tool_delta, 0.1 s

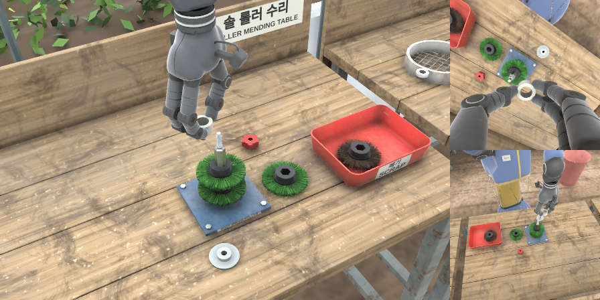R -58 507 647, -1 100 0, -58 -1 -82, 23, tips 0 -24 176, 15 22 178, -15 22 178. Base. Camera 746, -3 67 74, 100 4 0

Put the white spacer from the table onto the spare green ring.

R502469509501500500485t500512496i500491497m500491497 B500500500
